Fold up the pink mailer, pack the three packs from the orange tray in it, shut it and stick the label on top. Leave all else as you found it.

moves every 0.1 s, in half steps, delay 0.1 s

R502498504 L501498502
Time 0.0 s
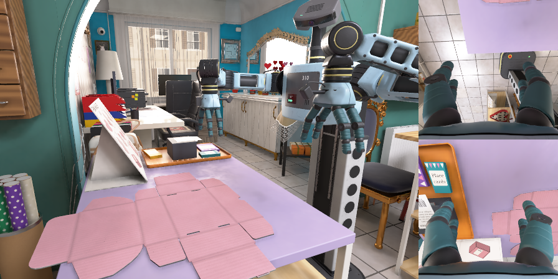C513 R499546475500600500531500405112t519434631i519566631m481566631r481434631e516501549 L569537391500600500469500595112t519566631i519434631m481434631r481566631e641507385

R501494502 L502494504
R501480502e501482497 L502480504e497480499
R501462502e501466497 L502462504e497464499
R503444503e501450497 L501444502e497450499
R503442503e501448497 L503440501e496448500
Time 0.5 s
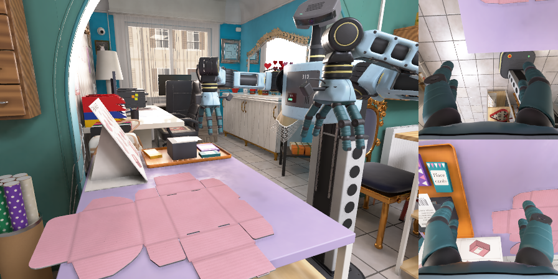C513 R498542475500600500531500405112t519434631i519566631m481566631r481434631e516496549 L569533391500600500469500595112t519566631i519434631m481434631r481566631e641502385

R503446503e501450497 L503444501e497448499
R501450502e501452497 L502448504e497450499
R501454502e499456498 L502454504e497452499
R502450504e499452498 L502450504e497450499
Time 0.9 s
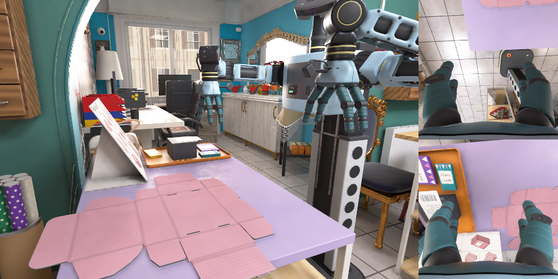C513 R499533475500600500531500405112t519434631i519566631m481566631r481434631e516488549 L569523391500600500469500595112t519566631i519434631m481434631r481566631e641494385

R502454504e500452500 L501454502e500448500
R502466504e500460500 L501466502e503456501
hold
hold
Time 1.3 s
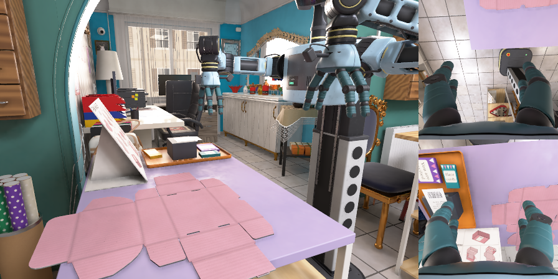C513 R499526475500600500531500405112t519434631i519566631m481566631r481434631e516481549 L569516391500600500469500595112t519566631i519434631m481434631r481566631e641486385

hold
hold
hold
hold
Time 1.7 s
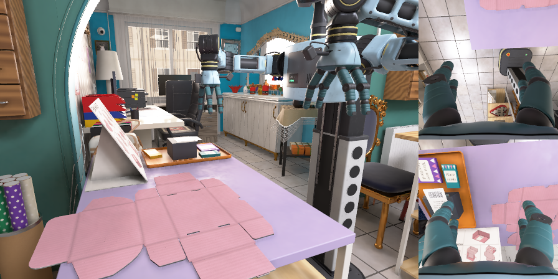C513 R498526475500600500531500405112t519434631i519566631m481566631r481434631e516481549 L569516391500600500469500595112t519566631i519434631m481434631r481566631e641486385

B501503501
B504513503
B507527507
B510539510
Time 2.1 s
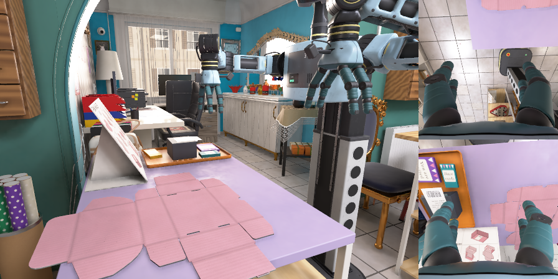C513 R499526467500600499532499405112t519434631i519566631m481566631r481434631e516481542 L571516385500600499468501595112t519566631i519434631m481434631r481566631e643486379

B512547512
B513550513
B513547513
B511540511
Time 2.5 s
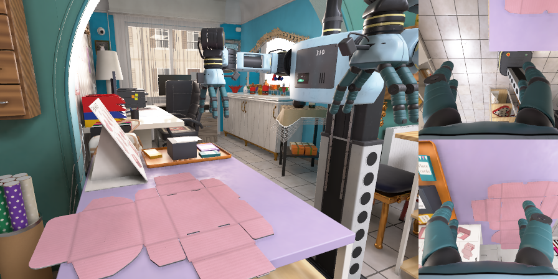C513 R502526442500600501536501407112t519434631i519566631m481566631r481434631e517481518 L577517362500600501464499593112t519566631i519434631m481434631r481566631e649486360

L501494513 B508529507
B504515503
hold
hold
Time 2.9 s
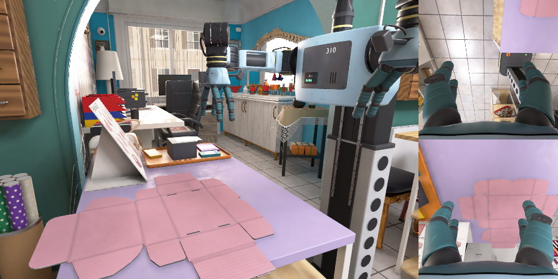C513 R503526434500600500537500407112t519434631i519566631m481566631r481434631e517481509 L579516354500600500463500593112t519566631i519434631m481434631r481566631e651486352

hold
hold
hold
hold
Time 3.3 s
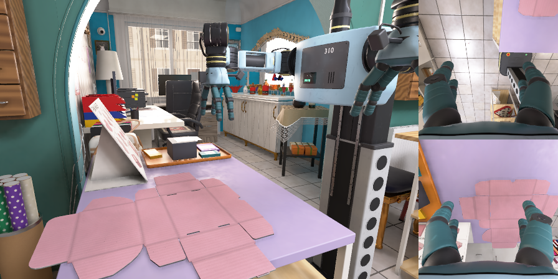C513 R504526433500600500537500407112t519434631i519566631m481566631r481434631e517481509 L579516354500600500463500593112t519566631i519434631m481434631r481566631e651486352

hold
hold
hold
L498502505503500503500
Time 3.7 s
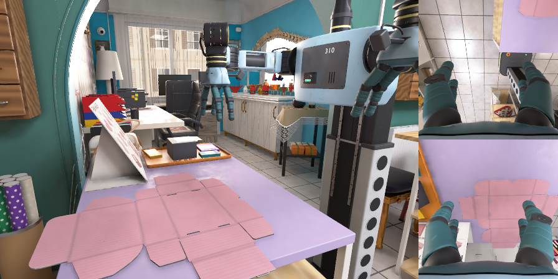C513 R503526434500600500537500407112t519434631i519566631m481566631r481434631e517481509 L579516355500600500463500593112t519566631i519434631m481434631r481566631e651486352

L493506509511502506500
L482508518522504512500
L469510530534506520500
L454508541547506530500e504528505
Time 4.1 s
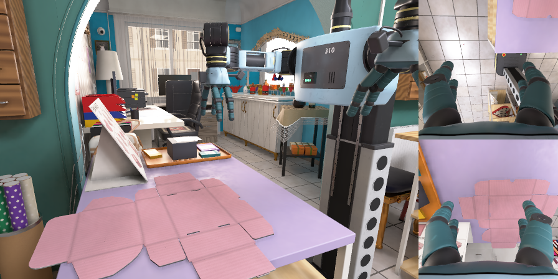C513 R503526434500600500537500407112t519434631i519566631m481566631r481434631e517481509 L576518357494599511465488593112t519566631i519434631m481434631r481566631e652487353

L440504549558506541500e504536505
L424492551567504552500e505544507
L407476552576498564500e499550507
L390456542582490572500e492558508
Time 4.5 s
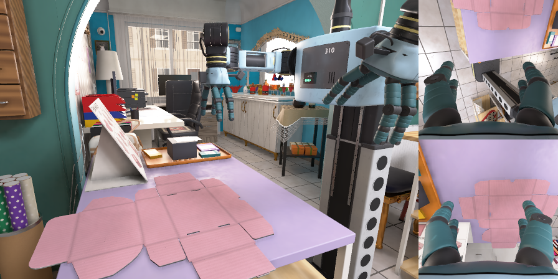C513 R503526434500600500537500407112t519434631i519566631m481566631r481434631e517481509 L563517366470584546477447582112t519566631i519434631m481434631r481566631e652493353

L376436525588480581500e484564509
L366420501591468583500e473570509
L358414472592454581500e461574510
L352422440591442573500e446574510
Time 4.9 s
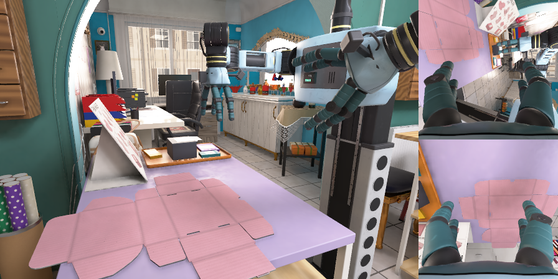C513 R503526434500600500537500407112t519434631i519566631m481566631r481434631e517481509 L540504367433530568502409542112t519566631i519434631m481434631r481566631e648503354

L347442414587432559500e430570509
L340476397584426541500e418562510
L338518396578424520500e406550509
L336560408570424497500e400534509
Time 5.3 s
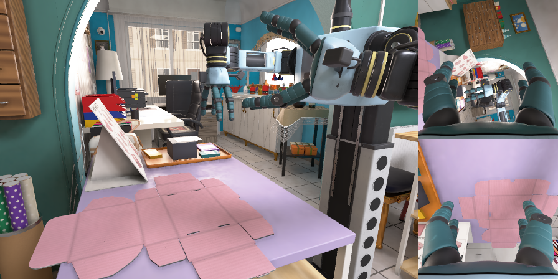C513 R503526434500600500537500407112t519434631i519566631m481566631r481434631e517481509 L510498348408477533522403495112t519566631i519434631m481434631r481566631e635513355

L341598430558430474500e394518510
L350626456546438455500e392502510
L368642484533448439500
L389646505520456429500e396476511
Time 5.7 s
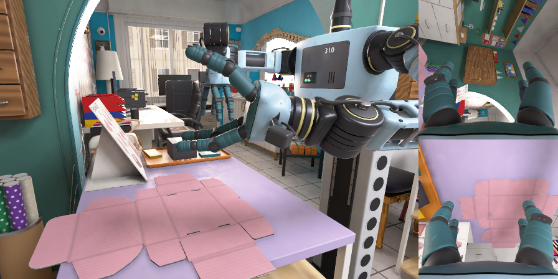C513 R503526434500600500537500407112t519434631i519566631m481566631r481434631e517481509 L487516339400492499508404475112t519566631i519434631m481434631r481566631e616515356

L417638515507466423500e401464511
L445622519500474422500
L469604515492480423500
L490582508490484428500
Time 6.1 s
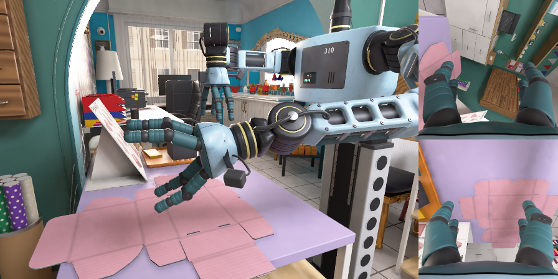C513 R503526434500600500537500407112t519434631i519566631m481566631r481434631e517481509 L475539340407534483472409470112t519566631i519434631m481434631r481566631e601508358

L504560500487488436500e440446512
L512540497489490446500e449452513
L517524493489492457500e454456510
L515512494491494467500e468466511
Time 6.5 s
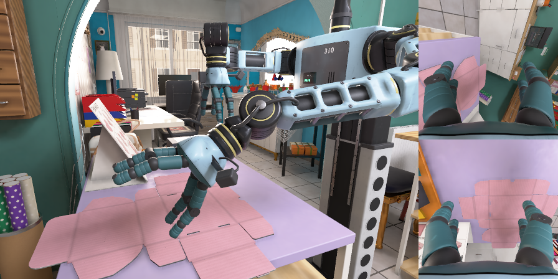C513 R503526434500600500537500407112t519434631i519566631m481566631r481434631e517481509 L476549339424560475446420473112t519566631i519434631m481434631r481566631e593500359

L513504495493496477500
L508500499
hold
hold
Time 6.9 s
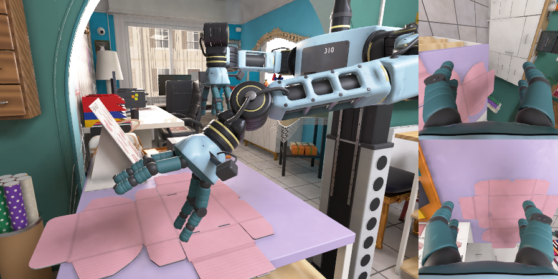C513 R503526434500600500537500407112t519434631i519566631m481566631r481434631e517481509 L477550338431567471438426474112t519566631i519434631m481434631r481566631e591498360

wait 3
L504496505
hold
L504496505
hold
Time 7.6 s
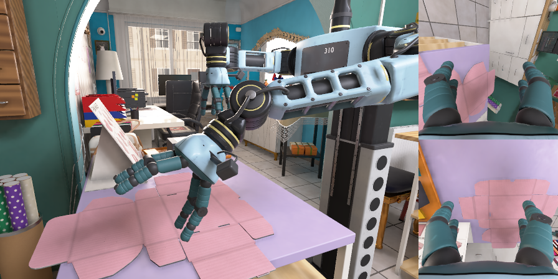C513 R503526434500600500537500407112t519434631i519566631m481566631r481434631e517481509 L478550338431567471438426474112t519566631i519434631m481434631r481566631e591497360

hold
R463520505495470519500 L502504504
R424542505490440539500 L502512504
R394558510492420553500 L500518504
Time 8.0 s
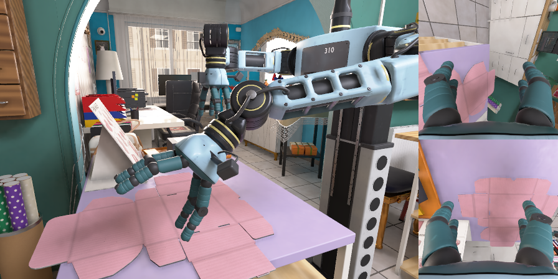C513 R498529434492600497549502413112t519434631i519566631m481566631r481434631e516482511 L478550338431567471438426474112t519566631i519434631m481434631r481566631e591498360

R385562511496416558500 L500520504
R384564512503416564500 L502520504
R385564509509416570500e496518538 L502520504
R385566509517416573500 L502518504
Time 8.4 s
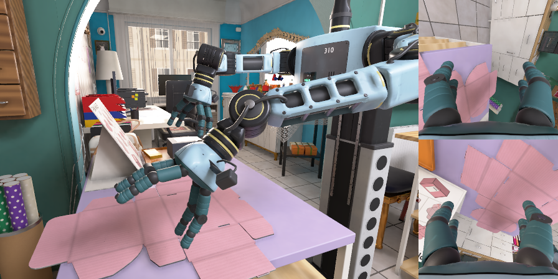C513 R477540434462591485580525446112t519434631i519566631m481566631r481434631e515485517 L477554339431567471438426474112t519566631i519434631m481434631r481566631e590499361

R385566509523420577500 L502520504
R383566510527428575500 L502520504
R385566509531434576500 L502520504
R385566509537440578500 L502518504500502500500
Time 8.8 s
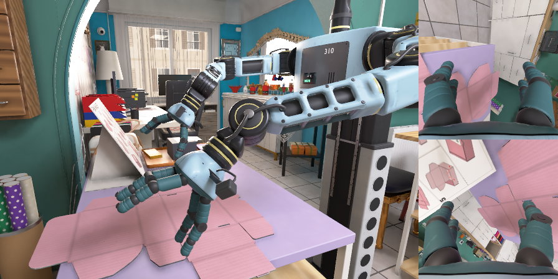C513 R456551435435572475576564488112t519434631i519566631m481566631r481434631e515490519 L477558339431567471438426474112t519566631i519434631m481434631r481566631e589501362

R393562508541444578500 L502518504
R427544507531460559500
R465522504 L503506503
R491506504
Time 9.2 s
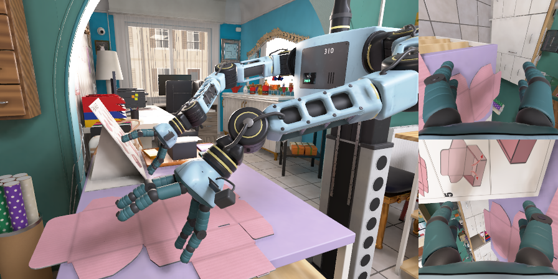C513 R441559435421551467548586518112t519434631i519566631m481566631r481434631e517497515 L477561339431567472438426475112t519566631i519434631m481434631r481566631e589502362

hold
hold
hold
hold
hold
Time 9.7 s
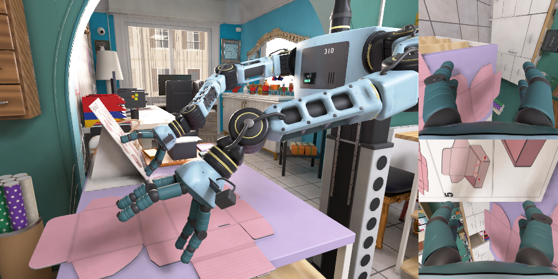C513 R441559435420550467546587519112t519434631i519566631m481566631r481434631e517497515 L477561339431567472438426475112t519566631i519434631m481434631r481566631e589502362

R503496503
hold
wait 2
R512518493513500505500 L501520502
R520536485523500508500 L503542503
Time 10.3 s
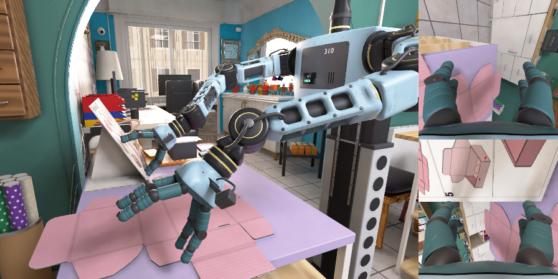C513 R441559435420550468546587520112t519434631i519566631m481566631r481434631e517497514 L477561339431567472438426475112t519566631i519434631m481434631r481566631e589503362

R523548482525500509500 L504556505
R519546488519500509500 L506550504
R517534495511500506500 L511534511
R515518500 L516514517
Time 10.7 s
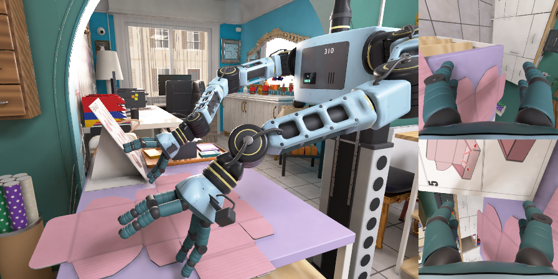C513 R444566432417549473542586530112t519434631i519566631m481566631r481434631e520502507 L477569339431567472438426475112t519566631i519434631m481434631r481566631e587506365

R512506502 L517504519
R510502502 L515502515
R515502509500502496500 L519502514501500497500i500497499m500497499
R526502515501502491500m500503499 L528504514503500492500i500496499m500496499
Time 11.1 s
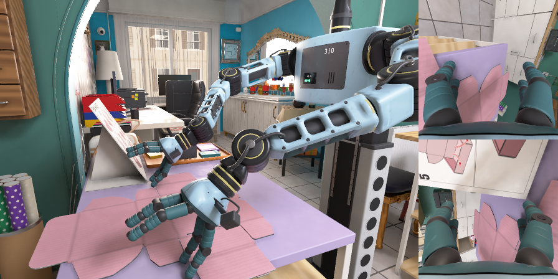C513 R446568432417549474541586531112t519434631i519566631m481563632r481434631e520502507 L480570342431567472438426475112t519566631i519437632m481437632r481566631e590507363

R538502523503502486500m500505498e488480524 L539506521505500487500i500495498m500495498
R548502528502502484500e487476531 L550506527506500484500i500494498m500494498
R557504533503504481500m500506498 L559508532506500482500i500493497m500493497
R563506537502504480500m500507497 L567508535508500482500i500493497m500493497
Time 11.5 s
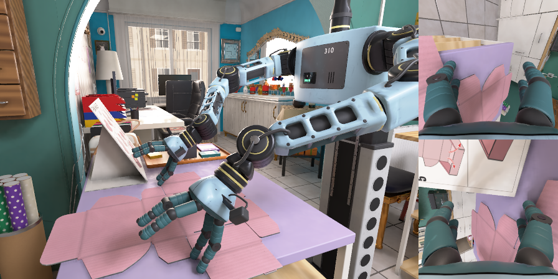C513 R452568436420556476548582531112t519434631i519566631m481563632r481434631e518498513 L486571345436572474433431473112t519566631i519437632m481437632r481566631e595505360

R569506541503504477500 L572510537509500479500i500493497m500493497
R572508544503504475500m500508497 L575512540510502476500i500493497m500493497
R577508546504504472500m500508497 L580514542509502475500m500493497
R580510547504502472500m500508497 L583514543511502474500e531482481
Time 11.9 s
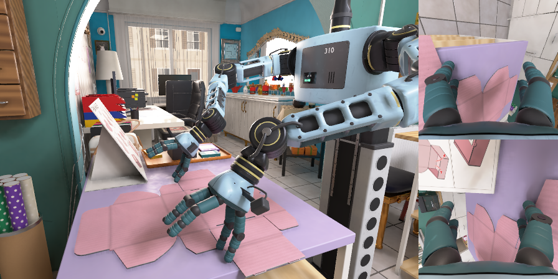C513 R464570443428566478559575531112t519434631i519566631m481564632r481434631e516495522 L497572351445580478426440470112t519566631i519435631m481435631r481566631e601503356

R580512547504502472500 L585514543511500474500
R582512546504502472500m500508496 L585514543511500474500
R582514546506502472500m500508496 L585514543509502475500
R580514547504502472500m500509496e501488534 L583514543509502475500
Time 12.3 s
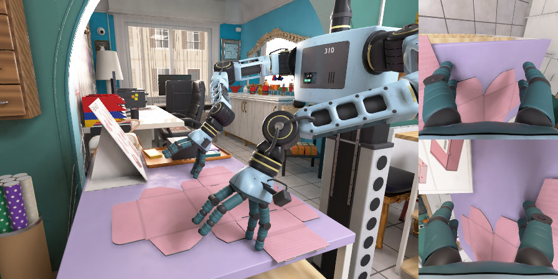C513 R478571451439577480570564532112t519434631i519566631m481565632r481434631e515493530 L511574359457589483418454467112t519566631i519432630m481432630r481566631e607500353

R577512544504502474500 L580514542510502476500i500498499
R572512544503502475500 L575512540510500476500i500501500m500498499
R568512539503502477500 L569512536509500479500i500503501m500499499
R560512536502502480500 L561510533508500482500i500504502
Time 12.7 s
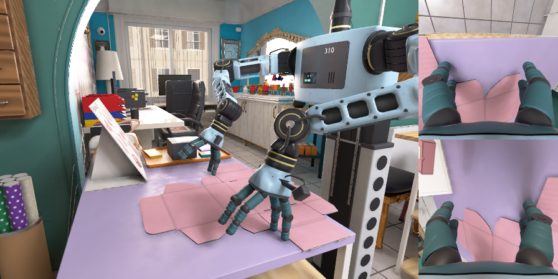C513 R492574459452586483580550532112t519434631i519566631m481569630r481434631e516491537 L526577366471595489412469465112t519566631i519431630m481431630r481566631e611499351

R554510530504500483500m500504498 L553508528506500484500i500504502m500501500
R542508524503500486500 L544506523505500485500m500501501
R528506514m500502499 L530504516m500502501
R512502508m500501500 L516500506m500502501
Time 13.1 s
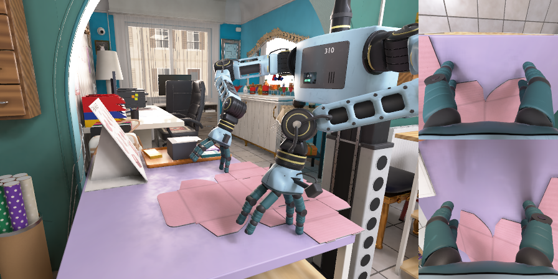C513 R499575463460590484584543533112t519434631i519566631m481571629r481434631e517491540 L533578370478597492410477464112t519566631i519435631m481432630r481566631e614499351

R500492504m500499501 L502492499m500502501
R491478504m500498501 L493478494
R489450505m500497501 L492450492i500499500
R493428505m500496501 L498426494
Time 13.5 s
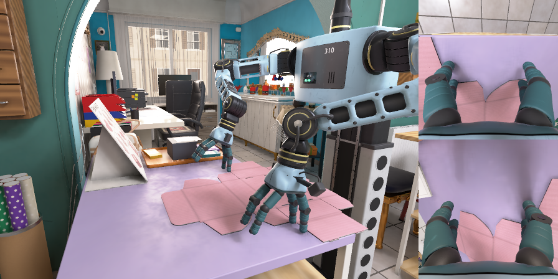C513 R499573464461591485584542533112t519434631i519566631m481570630r481434631e517489542 L534576370479598492409478464112t519566631i519435632m481434631r481566631e614498350

R498432505m500497501 L501430497
R502452504 L504452498
hold
L500492500
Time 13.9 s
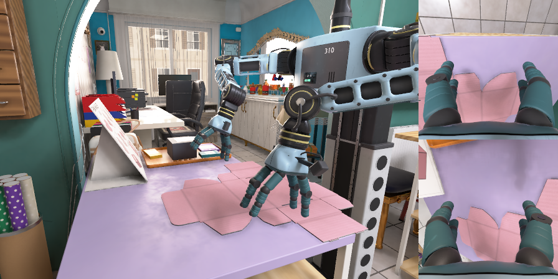C513 R499563464461591484584542533112t519434631i519566631m481566631r481434631e517485544 L534566369479597492409477464112t519566631i519434631m481434631r481566631e616495350

hold
R501498502
hold
hold
hold
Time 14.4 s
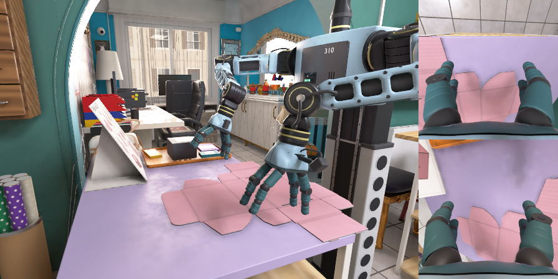C513 R498563464461591485584542533112t519434631i519566631m481566631r481434631e517485544 L533566369479598492409478464112t519566631i519434632m481434631r481566631e616495350

hold
L501500502
hold
L503500501
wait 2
B497503500
B490511499
B479522498
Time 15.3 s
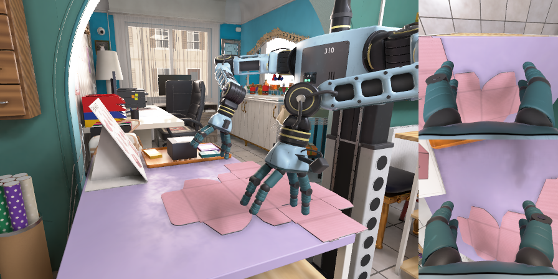C513 R499563464461591484585542533112t519434631i519566631m481566631r481434631e519485543 L534566369480598492409478464112t519566631i519434632m481434631r481566631e618495349

L507498497 B469532498
B463539498
B461541497
B463539497
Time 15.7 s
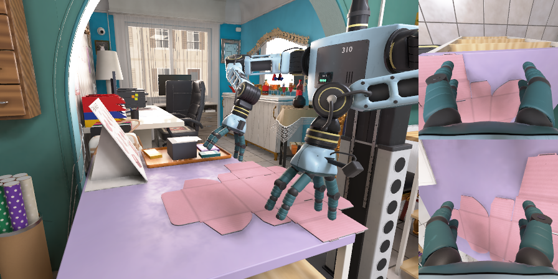C513 R517562457460590485585543532112t519434631i519566631m481566631r481434631e539485535 L551566361479597492409478465112t519566631i519434632m481434631r481566631e636495340

B469532498
B479523498
B490511499
hold
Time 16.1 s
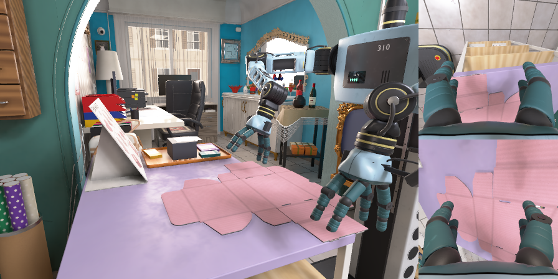C513 R533562450460590485585543532112t519434631i519566631m481566631r481434631e552485530 L566566354479597493409478466112t519566631i519434632m481434631r481566631e647495334

hold
hold
hold
hold
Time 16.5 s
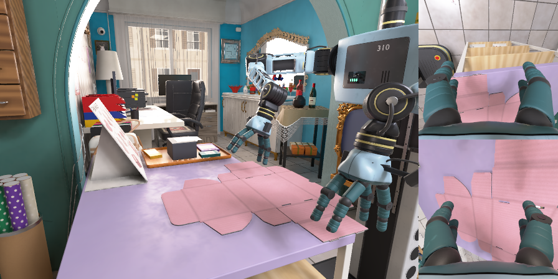C513 R531563451461591485585542532112t519434631i519566631m481566631r481434631e551485530 L565566355479598492409478466112t519566631i519434632m481434631r481566631e647495334

hold
hold
hold
hold
